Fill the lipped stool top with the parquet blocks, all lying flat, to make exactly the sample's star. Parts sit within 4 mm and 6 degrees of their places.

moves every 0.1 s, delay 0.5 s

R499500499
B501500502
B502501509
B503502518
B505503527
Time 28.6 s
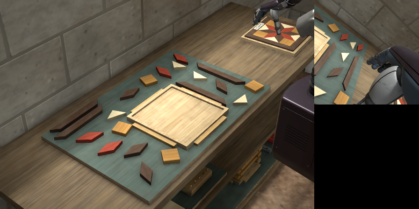C537 R592692611500600500432500574080t513490603i518589604m503590605r489590602l476588586e669650567

B508504535
B509505543
B510505551
B512506558
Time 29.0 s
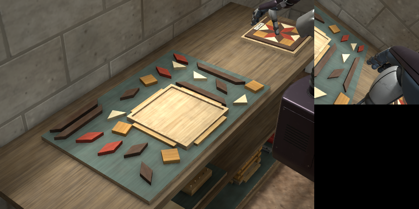C537 R589692611500600500431500573080t513490603i518589604m503590605r489590602l476588586e668650567

B514507564
B514508569
B515508575
B516509579
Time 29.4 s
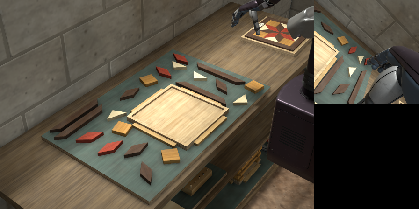C537 R567692609500600500422500563080t513490603i518589604m503590605r489590602l476588586e650650576

B517509581
B517510583
B517510584
B517510583
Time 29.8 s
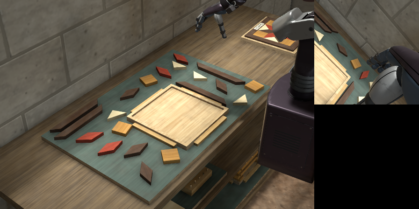C537 R534692600500600500411500546080t513490603i518589604m503590605r489590602l476588586e622650584

B517509582
B516509579
B515509577
B514508572
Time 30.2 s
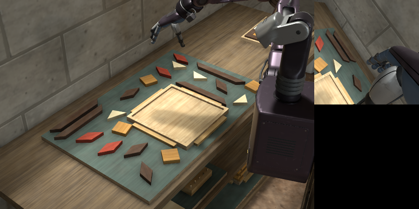C537 R502692583500600500403500526080t513490603i518589604m503590605r489590602l476588586e596650587

B514507567
B513507562
B511506555
R501499499 B510505548
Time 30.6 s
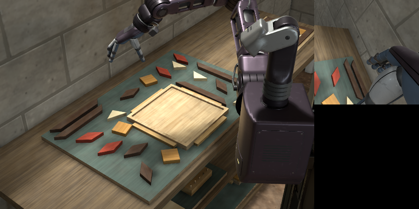C537 R472692556500600500400500502080t513490603i518589604m503590605r489590602l476588586e561650583

B508504540
B507504533
B505503524
B503501514
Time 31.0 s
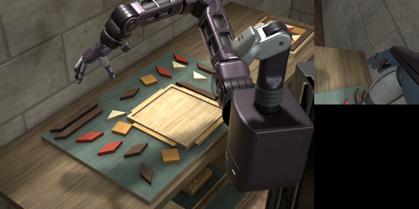C537 R451692527500600500402500480080t513490603i518589604m503590605r489590602l476588586e529650570

B501500506
hold
hold
hold
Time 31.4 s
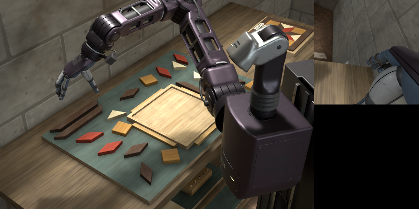C537 R443692512500600500405500470080t513490603i518589604m503590605r489590602l476588586e517650563

hold
hold
hold
hold
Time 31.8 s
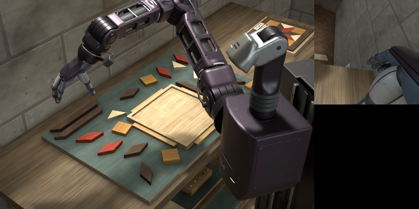C537 R443692511500600500405500469080t513490603i518589604m503590605r489590602l476588586e515650562

Rr500499500
Ri501500500m501500500r500483501l501493503
Ri502500500r501456489l503469505
Rm502500500r502447464l506449489
Rr502464455l505454464
Rr501487466l505477460
Rl501497475
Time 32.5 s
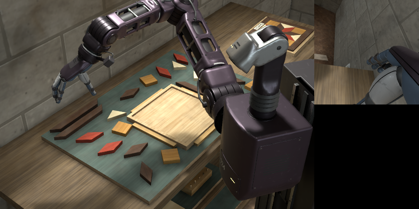C537 R443692511500600500405500469080t513490603i518589604m503590605r489589602l476588586e516650562

Rr500500496l499501492
R500501500t500505501i500493501m500494500r500500498l500500498
R498508508500503500500t500512501i500485501m500488500
R496516518500507500500t500512501m500488500
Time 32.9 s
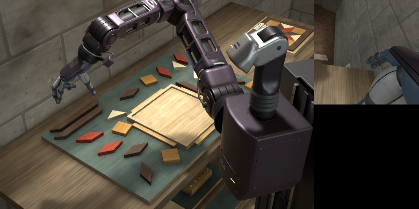C537 R443692511500600500405500469080t513490603i520589604m505590605r491535571l482536576e516650562

R494525529500510500500t500512500i500489500m500488500
R492532537500513500500t500512500i500489500m500488500
R491536540500514500500t500512500i500489500m500488500
R490535540501514500500t500505500i500499500m500498500
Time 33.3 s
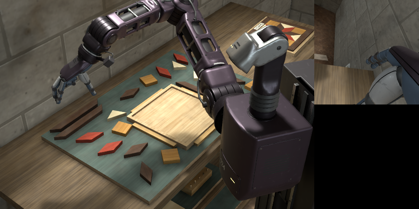C537 R443692511500600500405500469080t513490604i520587605m505588605r491534556l482533551e516650562

R490535540501514500500t501517498i500493499m500493499r500500498l500500498
R491535540501514500500t500503500i500497500m500495500r500500499l500500499e504518508
R491536540501514500500t500502500m500495500e502516506
R491536541501514501500t500511498i500493499m500493499e499514504
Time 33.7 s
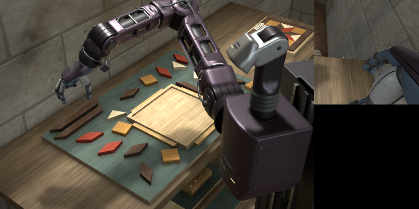C537 R440702522500600499402500482053t513506605i520570606m505573605r491534556l482533551e517657567

R490536541501515501500t500499500i501500500m500499500r500500501e497515503
R490535541501515500500i500502500m500501500
R490535540501514500500
R491535541501514500500
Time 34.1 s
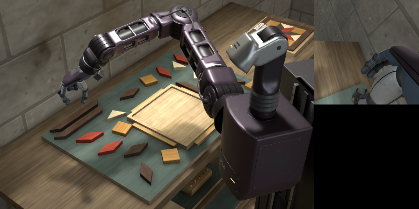C537 R436717539501600499400501502031t513520604i520562605m505564605r491534555l482533549e518667572

R491535540501514500500
R490535541501514501500
R490535541500514501500
R491534541500514500500
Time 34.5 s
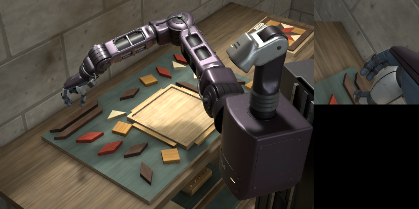C537 R431732556500600499403500523028t513520604i520561605m505561605r492533555l482533550e517674573

R492529535501513500500
R493522528501511500500
R496516519501507500500
R498513511501504500500
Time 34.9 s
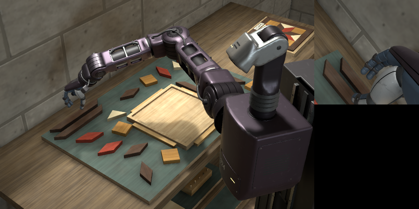C537 R427747574500600500409500541033t513517604i520563605m505562605r492533555l482533550e514688574

R499507505
R500502501
hold
hold
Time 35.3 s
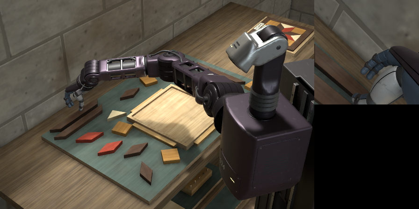C537 R423759589500600499418501557033t513517604i520563605m505562605r492533555l482533550e510707570

hold
hold
R501498499
R501498499500501500500
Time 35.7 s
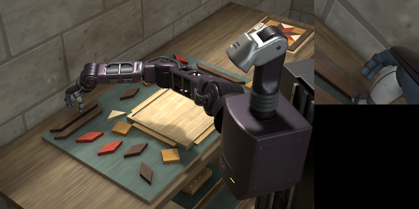C537 R423763592500600500420500560033t513517604i520563605m505562605r492533555l482533550e508710568

R501498499
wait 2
R500508500501500502500
R500516500502500503500
R500517500
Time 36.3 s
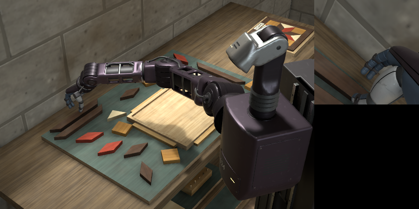C537 R423762592500600500420500561033t513517604i520563605m505562605r492533555l482533550e508710568

R501513500
R501509499
R501506499
hold
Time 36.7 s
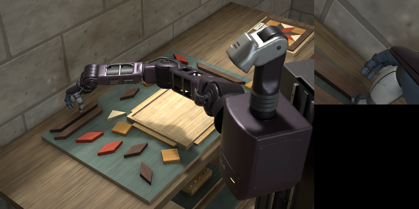C537 R422766592498600501421498561033t513517604i520563605m505562605r492533555l482533550e508712567

hold
hold
R501500498t500505500i500489500m500490500
hold
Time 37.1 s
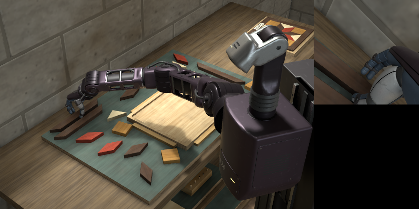C537 R422770593498600501421497561033t513517604i520563605m505562605r492533555l482533550e508714566

R500500499i500495500m500495500
Rm500500499
R501500499t500509498i500498499m500499499r500500499
Rt501513497i499495498m500495498r500500497l501500498
Rt501513497i499493498m499494498
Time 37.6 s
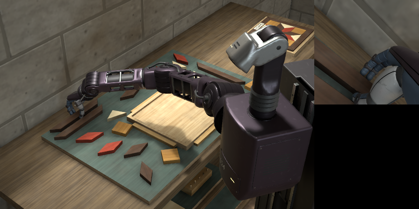C537 R422771592498600502421497561025t513519604i520556606m505556606r492533555l482533550e508715566

Rt501513497i499492498m499493498
Rr500500498l501500498
Rr500500498
Rr500500498l500500498
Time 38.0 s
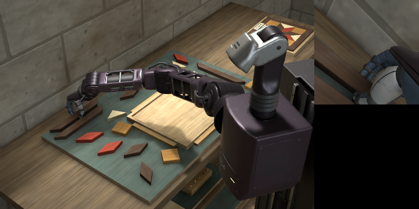C537 R422771592498600501421497561024t513520604i520557606m506557605r492533555l482533549e508715566

hold
R501497499r500500498l500500498
R501493499
R500485499
R500476499499500499500m500494498r500501498l500501499
R505473494499499498500
R514478484499496499500
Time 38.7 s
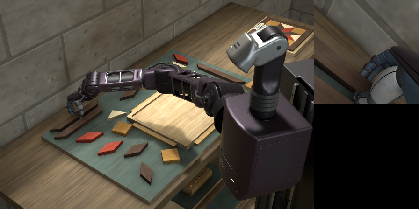C537 R422771592498600502421497561023t513520604i520556605m505556605r492533551l482533546e508715566

R523484473500493500500e520448520
R531490460500491500500e512419513
R537495452500490499500e503417501
R541498450499490499500
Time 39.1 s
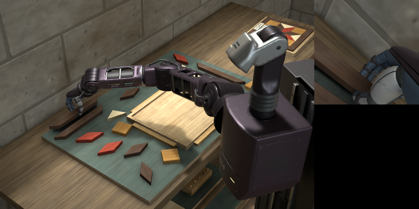C537 R422765593498600501421498561023t513520604i520556605m505556605r492533549l482533544e508712567

R539499455498490499500
R534497462498491499500
R525496471499493499500
R517496480
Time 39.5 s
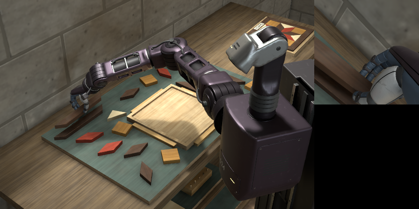C537 R430759583499600502416498554023t513520604i520556605m505556605r492534548l482534544e514691574

R510498488499498500500
R504499494
R501500498500499500500
hold
